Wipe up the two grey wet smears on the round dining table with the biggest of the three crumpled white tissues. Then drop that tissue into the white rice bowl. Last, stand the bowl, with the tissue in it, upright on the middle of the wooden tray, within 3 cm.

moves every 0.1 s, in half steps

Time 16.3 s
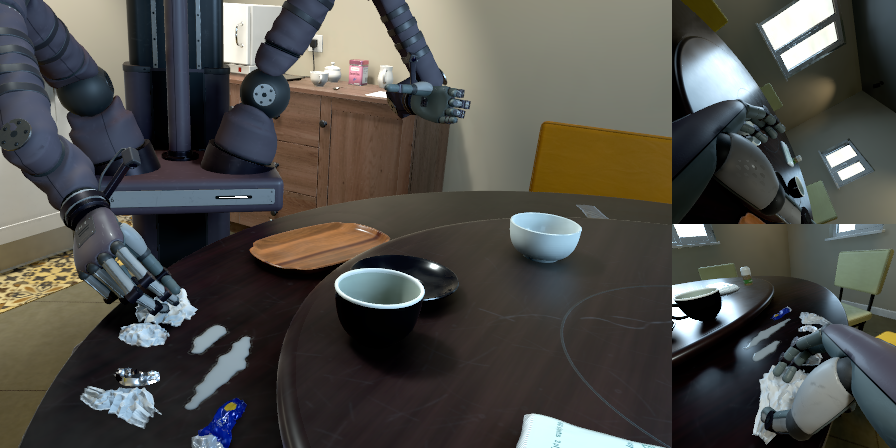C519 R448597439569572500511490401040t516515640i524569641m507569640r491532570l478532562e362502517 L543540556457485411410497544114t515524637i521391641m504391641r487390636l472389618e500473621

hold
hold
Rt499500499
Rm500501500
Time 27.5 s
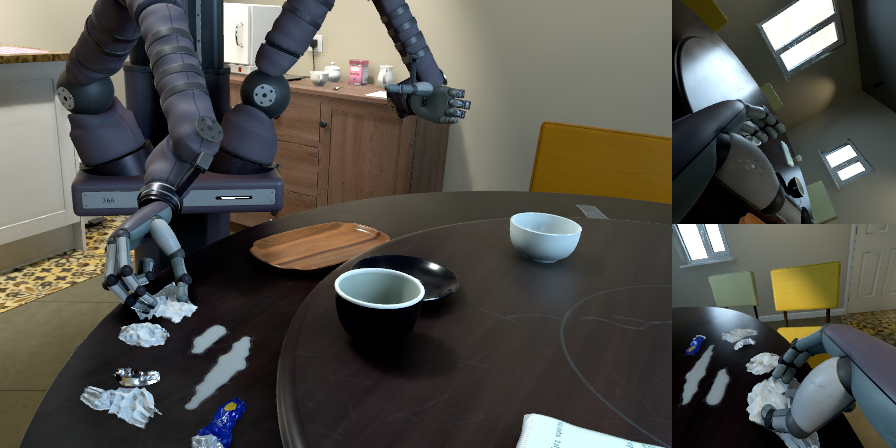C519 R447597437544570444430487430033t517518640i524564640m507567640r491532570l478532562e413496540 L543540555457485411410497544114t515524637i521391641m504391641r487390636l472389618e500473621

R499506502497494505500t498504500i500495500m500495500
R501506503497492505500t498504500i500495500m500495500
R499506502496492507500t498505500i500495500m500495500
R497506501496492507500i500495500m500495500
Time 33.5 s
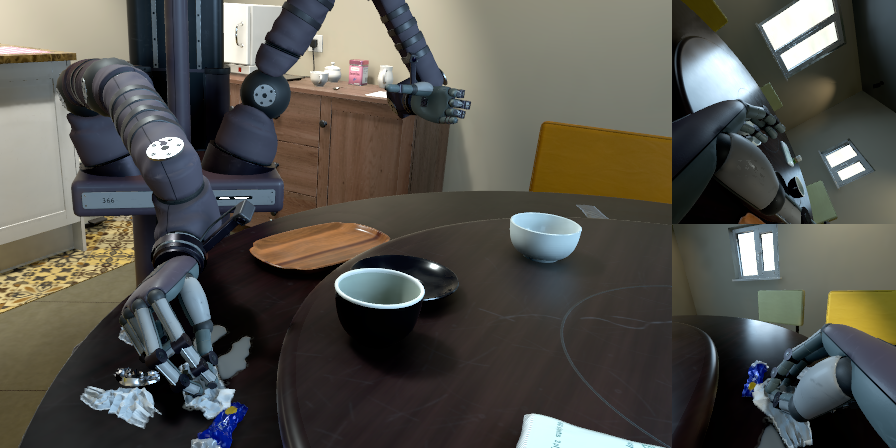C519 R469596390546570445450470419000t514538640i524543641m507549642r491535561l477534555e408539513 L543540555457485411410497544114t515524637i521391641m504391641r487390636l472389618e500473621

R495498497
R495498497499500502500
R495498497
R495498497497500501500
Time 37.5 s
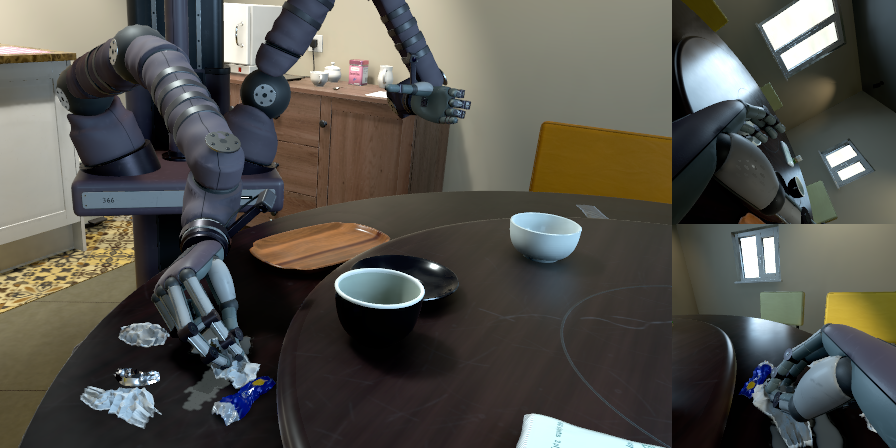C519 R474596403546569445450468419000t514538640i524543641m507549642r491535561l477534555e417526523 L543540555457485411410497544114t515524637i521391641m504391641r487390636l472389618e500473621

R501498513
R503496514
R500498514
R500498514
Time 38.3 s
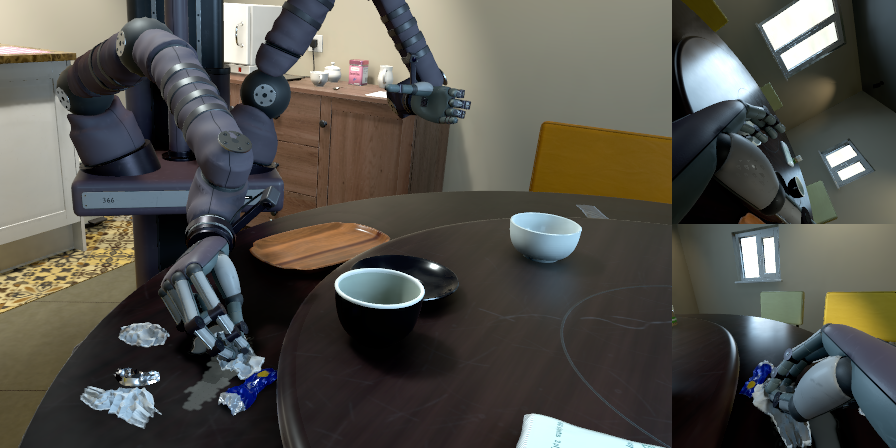C519 R475596408546569445450468419000t514538640i524543641m507549642r491535561l477534555e420523526 L543540555457485411410497544114t515524637i521391641m504391641r487390636l472389618e500473621

R500498514
R500498514
R500498514
R501498513
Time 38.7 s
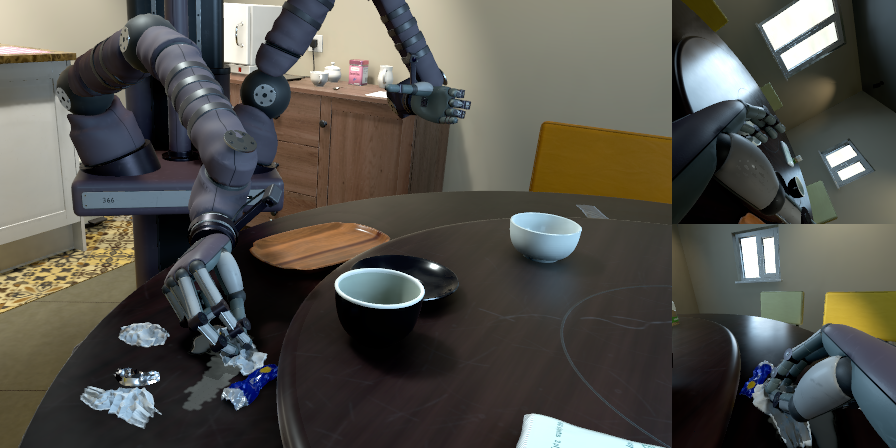C519 R476596410546569445450468419000t514538640i524543641m507549642r491535561l477534555e421521527 L543540555457485411410497544114t515524637i521391641m504391641r487390636l472389618e500473621

R500498514
R500498512
R500496512
R499498509
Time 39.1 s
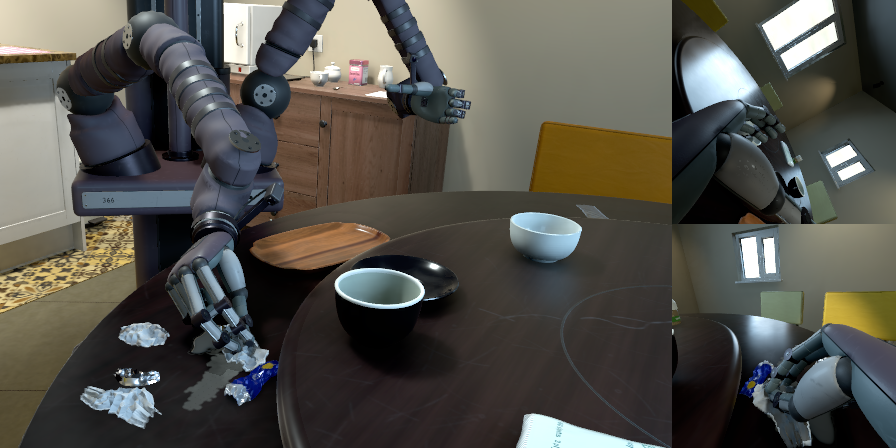C519 R476596412546569445450468419000t514538640i524543641m507549642r491535561l477534555e421520529 L543540555457485411410497544114t515524637i521391641m504391641r487390636l472389618e500473621

R500498507
hold
hold
hold
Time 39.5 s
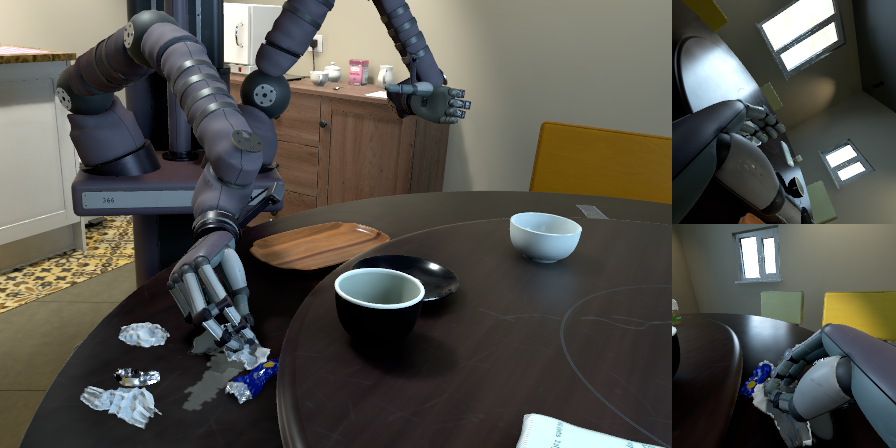C519 R476596412546569445450468419000t514538640i524543641m507549642r491535561l477534555e422520529 L543540555457485411410497544114t515524637i521391641m504391641r487390636l472389618e500473621

R497498498
R496498495
R494498491
R496498488
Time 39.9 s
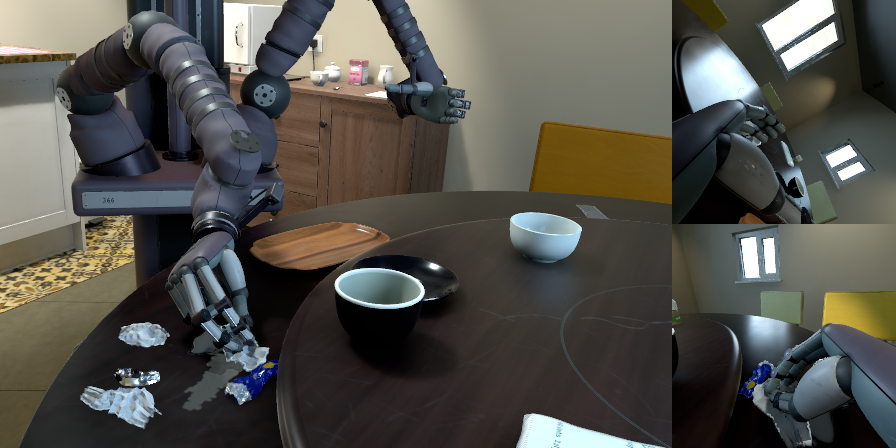C519 R476596411546569445450468419000t514538640i524543641m507549642r491535561l477534555e421520528 L543540555457485411410497544114t515524637i521391641m504391641r487390636l472389618e500473621

R495498485
R495498482
R493498481
R495498482
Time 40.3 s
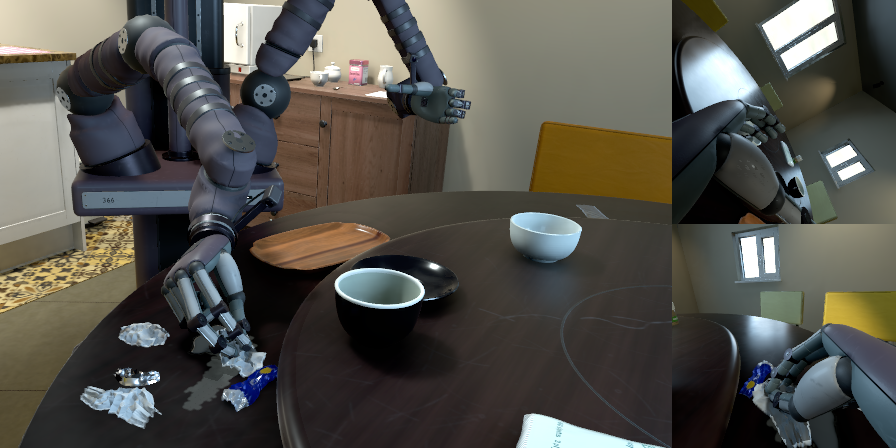C519 R476596409546569445450468419000t514538640i524543641m507549642r491535561l477534555e420522526 L543540555457485411410497544114t515524637i521391641m504391641r487390636l472389618e500473621

R495496482
R492498483
R493496484
R493498484
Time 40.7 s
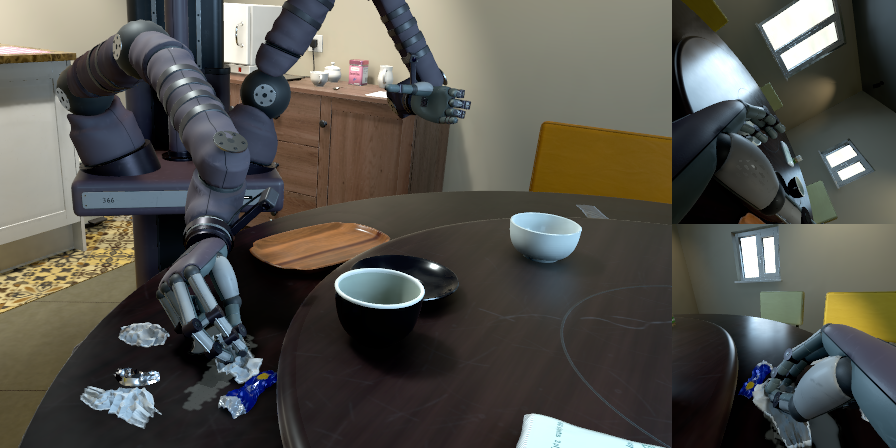C519 R475596405546570445450468419000t514538640i524543641m507549642r491535561l477534555e418524524 L543540555457485411410497544114t515524637i521391641m504391641r487390636l472389618e500473621

R493498481
R493498481
R493496481
R492498483
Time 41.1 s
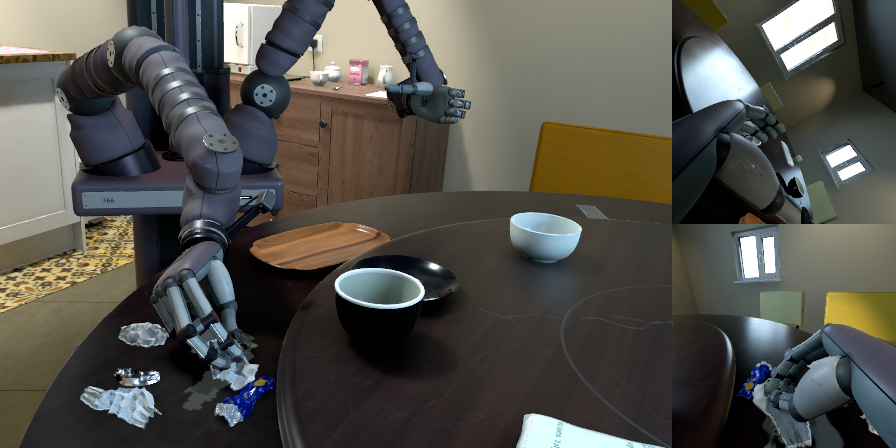C519 R474596402546570445450468419000t514538640i524543641m507549642r491535561l477534555e416527522 L543540555457485411410497544114t515524637i521391641m504391641r487390636l472389618e500473621

R492498483
R492498483
R492498483
R492498483
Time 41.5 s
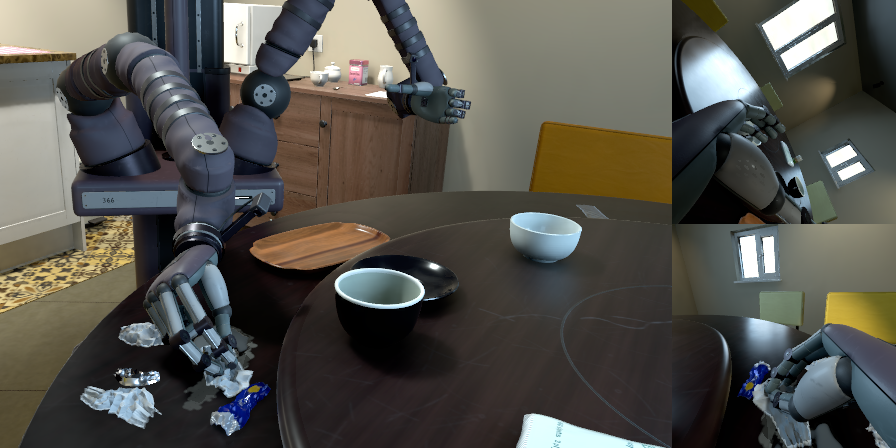C519 R473596399546570445450468419000t514538640i524543641m507549642r491535561l477534555e414529519 L543540555457485411410497544114t515524637i521391641m504391641r487390636l472389618e500473621

R493496484
R491496485
R491496485
R491498485
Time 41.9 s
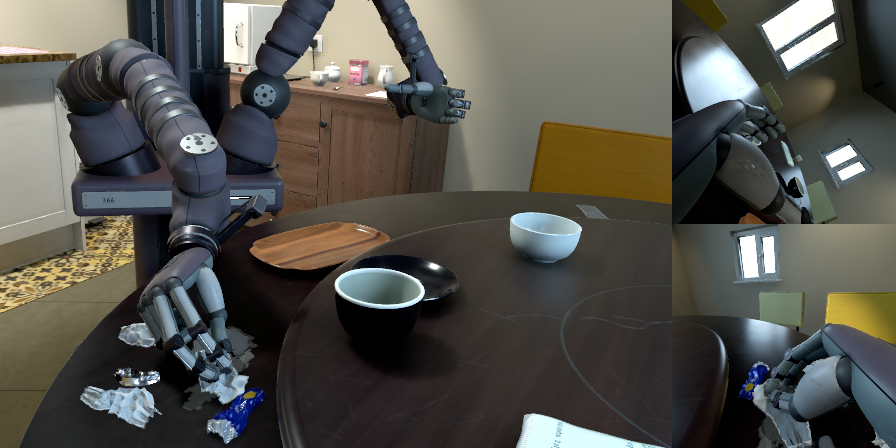C519 R472596396546569445450468419000t514538640i524543641m507549642r491535561l477534555e413532518 L543540555457485411410497544114t515524637i521391641m504391641r487390636l472389618e500473621

R492498483
R491498485
R491498485
R490498486
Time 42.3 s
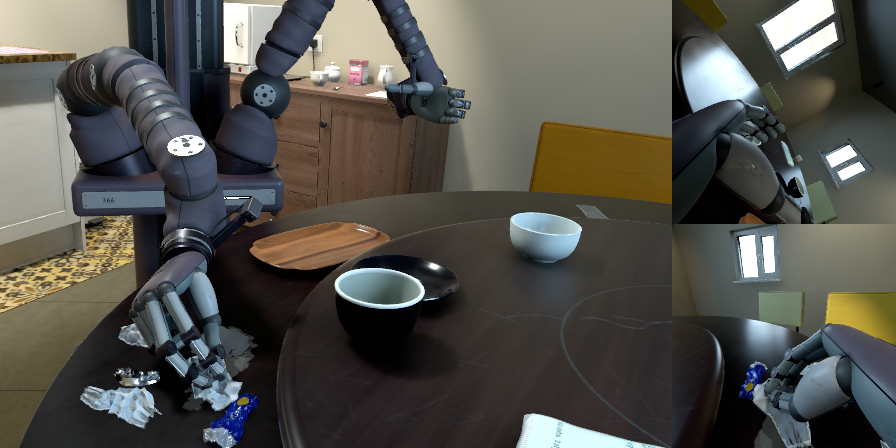C519 R471596393546570445450468419000t514538640i524543641m507549642r491535561l477534555e411535516 L543540555457485411410497544114t515524637i521391641m504391641r487390636l472389618e500473621

R491498487
R491498487
R491498487
R494498491
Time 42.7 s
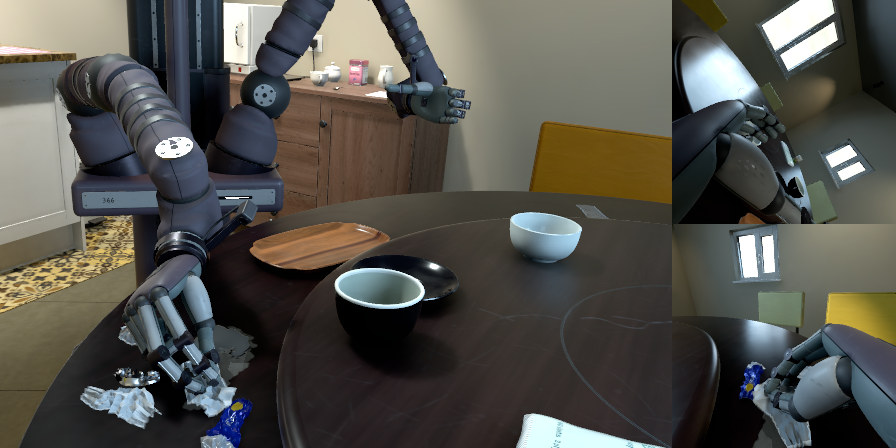C519 R470596390546570445450468419000t514538640i524543641m507549642r491535561l477534555e409538514 L543540555457485411410497544114t515524637i521391641m504391641r487390636l472389618e500473621

hold
hold
hold
R496492502
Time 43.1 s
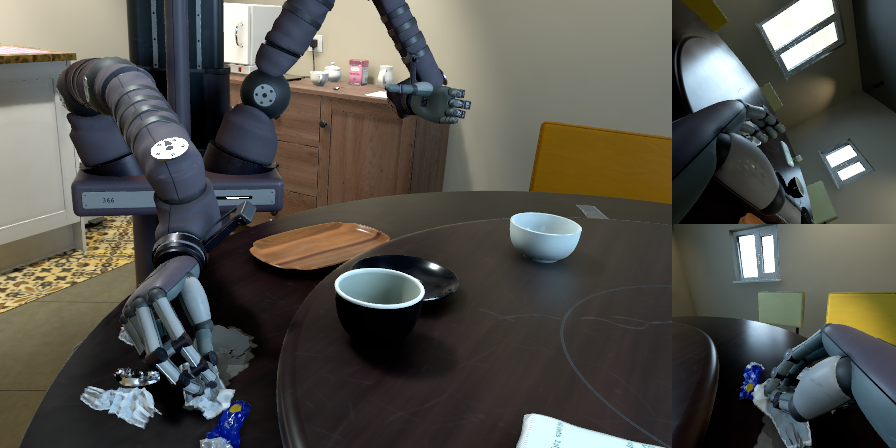C519 R469596390546569445450468419000t514538640i524543641m507549642r491535561l477534555e409539514 L543540555457485411410497544114t515524637i521391641m504391641r487390636l472389618e500473621

R496488502
R494478501
R494472501
R493468503
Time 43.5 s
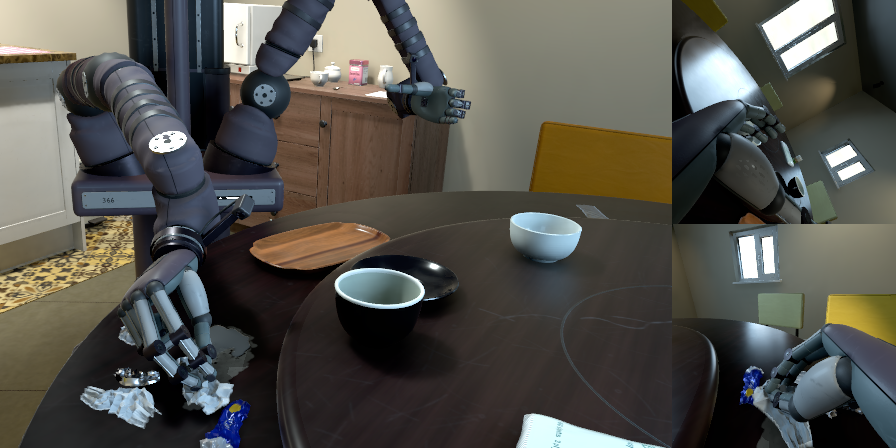C519 R469593390546569444450468419000t514538640i524543641m507549642r491535561l477534555e408536514 L543540555457485411410497544114t515524637i521391641m504391641r487390636l472389618e500473621

R492466505
R493462507
R491464511
R494468510
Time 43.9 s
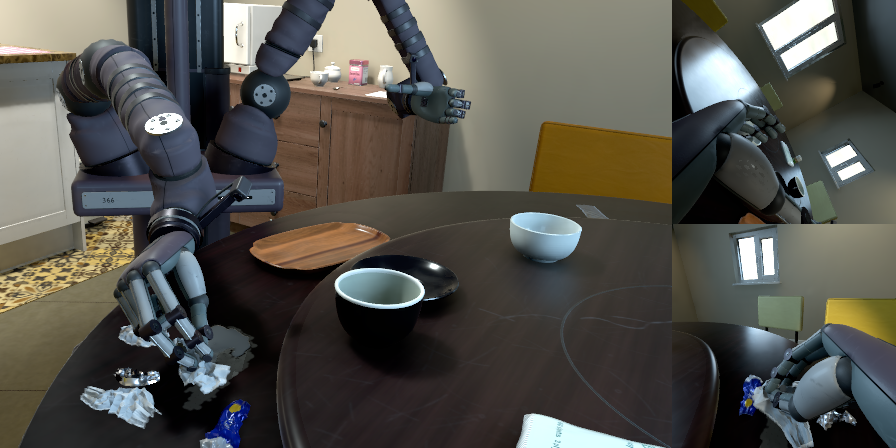C519 R468588390546569444450468419000t514538640i524543641m507549642r491535561l477534555e407531515 L543540555457485411410497544114t515524637i521391641m504391641r487390636l472389618e500473621

R495478508
R495486504
R495494504
R496496502
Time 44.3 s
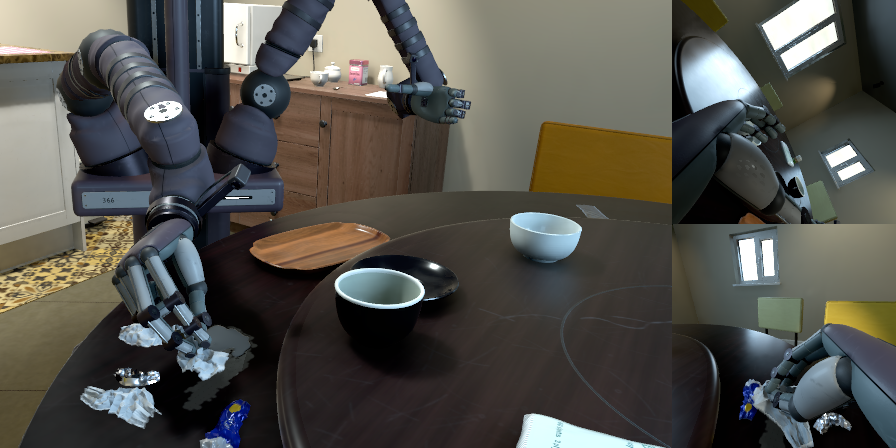C519 R467585391546569445450468419000t514538640i524543641m507549642r491535561l477534555e407528515 L543540555457485411410497544114t515524637i521391641m504391641r487390636l472389618e500473621

hold
hold
hold
hold
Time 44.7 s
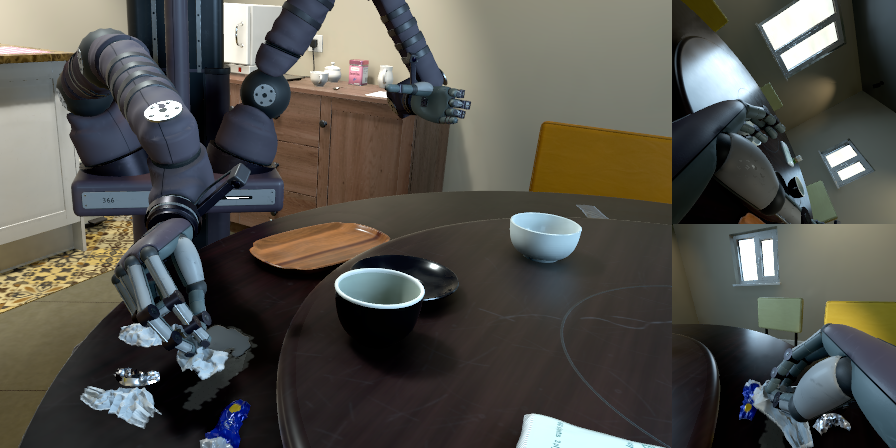C519 R467585391546569445450468419000t514538640i524543641m507549642r491535561l477534555e407528515 L543540555457485411410497544114t515524637i521391641m504391641r487390636l472389618e500473621

hold
hold
R498498511
R498498522e516476515
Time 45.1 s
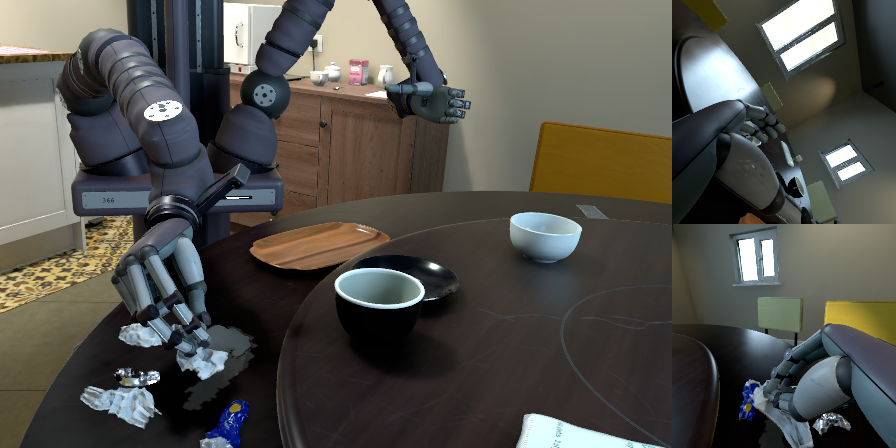C519 R467585392546569445450468419000t514538640i524543641m507549642r491535561l477534555e407527515 L543540555457485411410497544114t515524637i521391641m504391641r487390636l472389618e500473621

R501498543
R500498564
R499500589
R497500607t501509497i498496498
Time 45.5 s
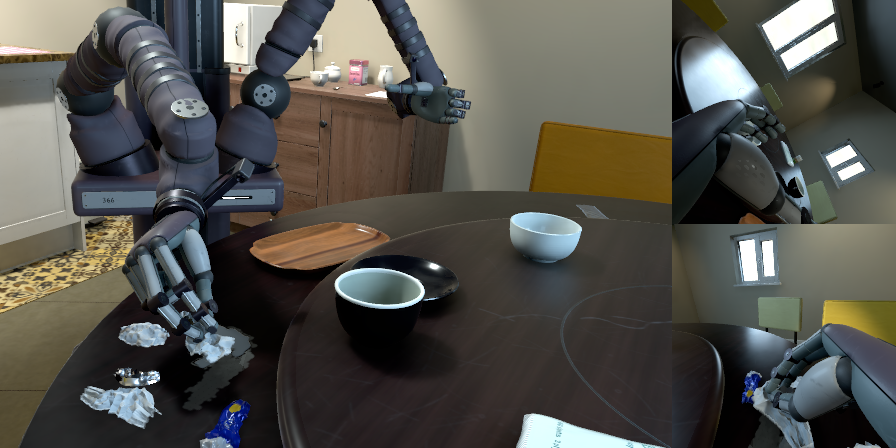C519 R468585401546569445451468419000t514538640i524543641m507549642r491535561l477534555e412517523 L543540555457485411410497544114t515524637i521391641m504391641r487390636l472389618e500473621

R497500614t501510497i498495498m499493496r500501499l500501499
R497504607t502511497m499492496r500501498l500501498e544440580
R496518582t502512496i498494497r500501498
R496532552t502514495i497494497m500491495r500501498
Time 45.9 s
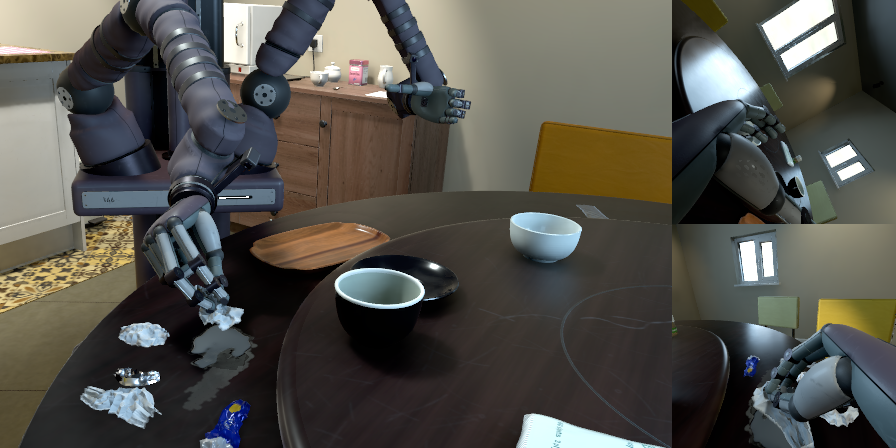C519 R468586419546569445451468419000t514538640i524542641m506550642r491536559l477535553e420506536 L543540555457485411410497544114t515524637i521391641m504391641r487390636l472389618e500473621

R497544517t502512496l500501499
R497546493t502509497i498496498m500493496
R496538483t501507498i499496499m499494497r500499501l500500501
R496530483r500499502l500499502
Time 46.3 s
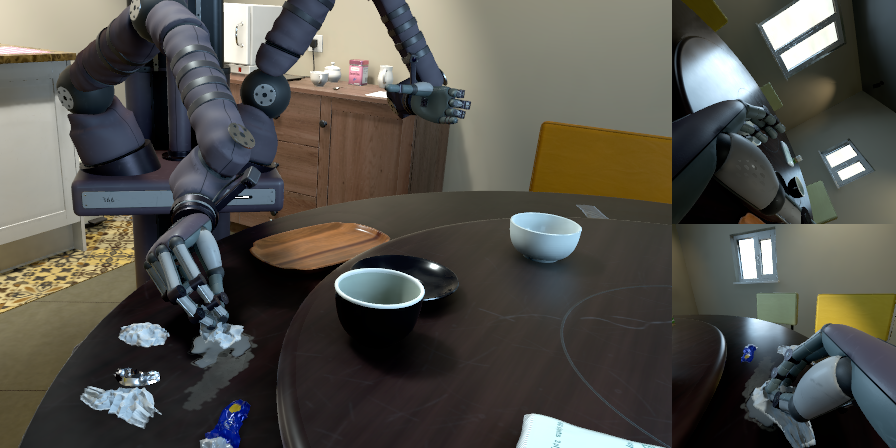C519 R467594419546569445450468419000t514538640i524543641m507550642r491536558l477536553e423511536 L543540555457485411410497544114t515524637i521391641m504391641r487390636l472389618e500473621

Rr500499502
Rl500499501
R498498499r500499501
Ri498497498
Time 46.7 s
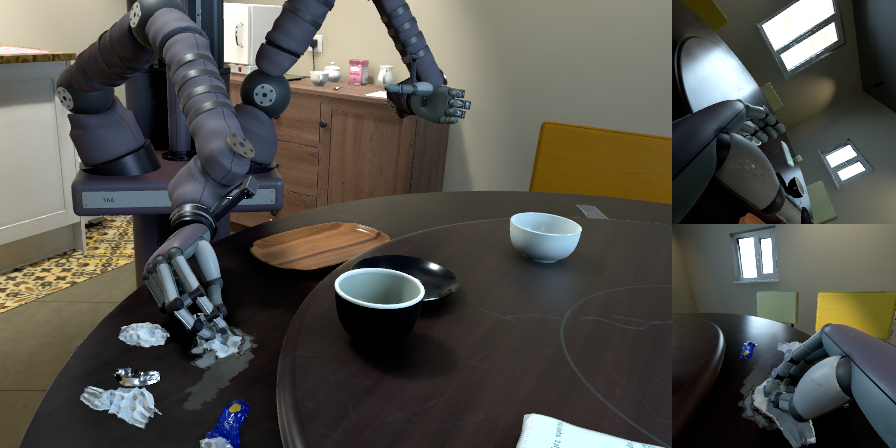C519 R467596418546569445450468419000t514538640i524542642m506550642r491535560l477534554e423513534 L543540555457485411410497544114t515524637i521391641m504391641r487390636l472389618e500473621

hold
hold
hold
R498498499
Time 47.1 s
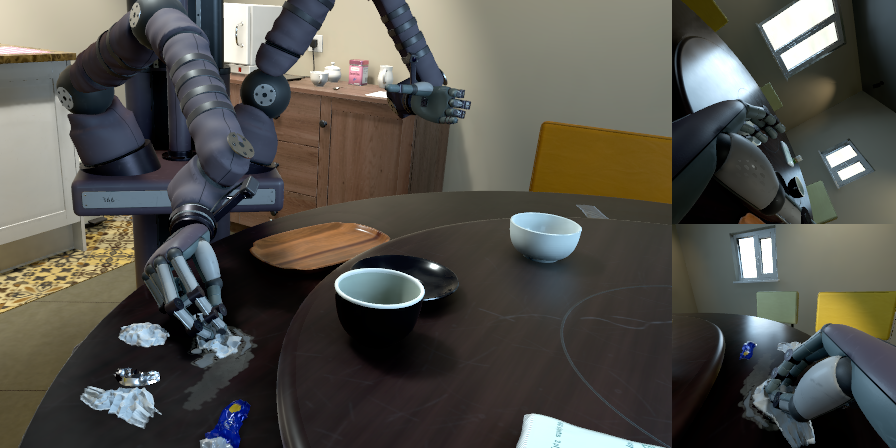C519 R467596418546569445450468419000t514538640i524543641m506550642r491534561l477534554e423513534 L543540555457485411410497544114t515524637i521391641m504391641r487390636l472389618e500473621

R498498496i499496498
hold
R496498495
R496498495
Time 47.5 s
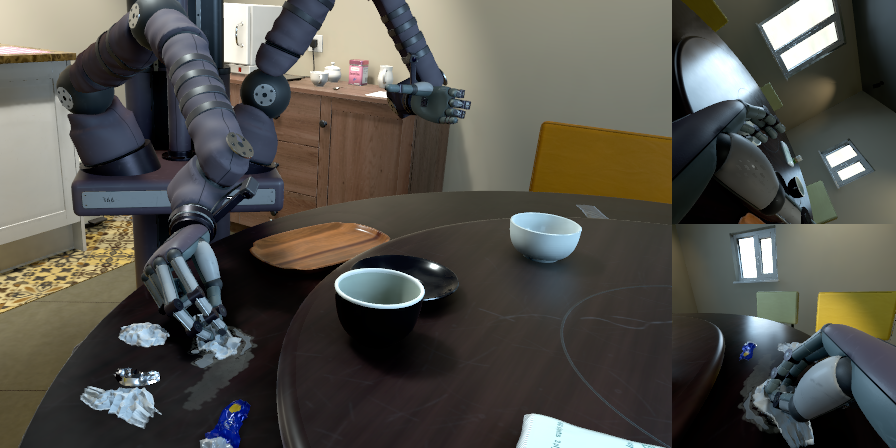C519 R467596417546569445450468419000t514538640i524542641m506550642r491534561l477534554e423513534 L543540555457485411410497544114t515524637i521391641m504391641r487390636l472389618e500473621

R496498495
R496498495
R496498495
R496496495
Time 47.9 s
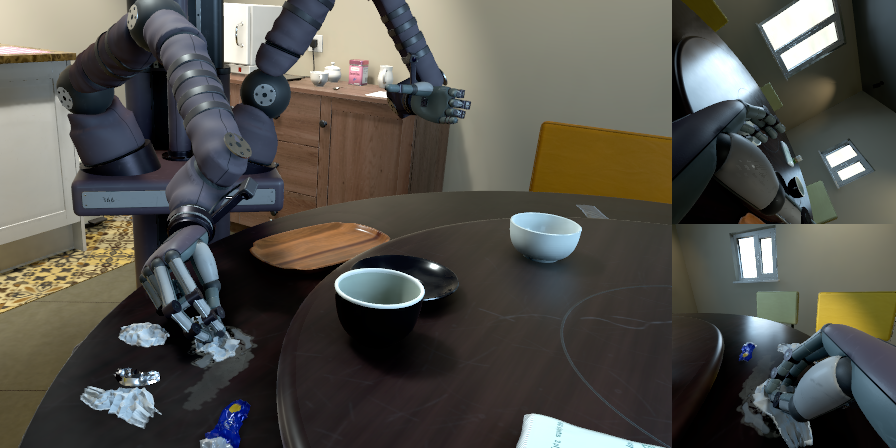C519 R467596416546569445450468419000t514538640i524542641m506550642r491534561l477534554e422514533 L543540555457485411410497544114t515524637i521391641m504391641r487390636l472389618e500473621

R496496495502500501500
R498496496
R497496493
R499498494502500501500
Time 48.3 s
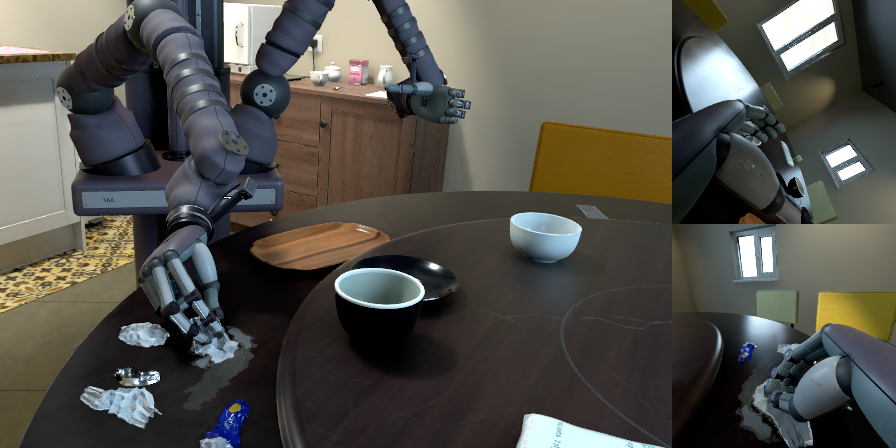C519 R467596415546570445451469419000t514538640i524542641m506550642r491534561l477534554e421514532 L543540555457485411410497544114t515524637i521391641m504391641r487390636l472389618e500473621

R497498493
R496496495503500502500
R497496493502500504500
R497496493504500505500
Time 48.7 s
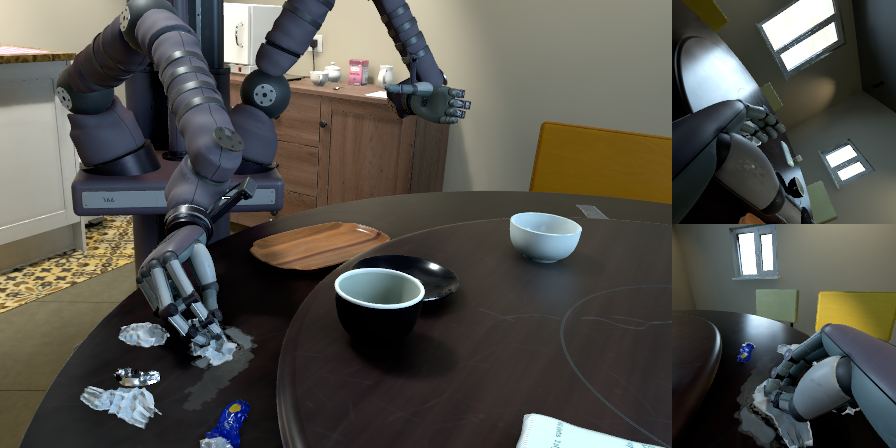C519 R466596414544572446451469419000t514538640i524542641m506550642r491534561l477534554e420514530 L543540555457485411410497544114t515524637i521391641m504391641r487390636l472389618e500473621

R497498493506500506500
R496496491507500504500
R496496491508500505500
R498496492508498505500
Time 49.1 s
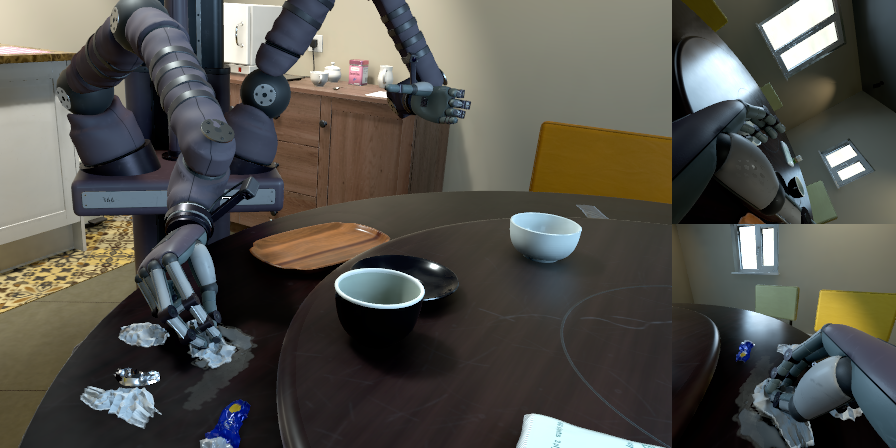C519 R466596412542575449452471417000t514538640i524542641m506550642r491534561l477534554e416514527 L543540555457485411410497544114t515524637i521391641m504391641r487390636l472389618e500473621

R498496492509500508500
R500496493509500508500
R503496492509500508500
R503496492510500506500
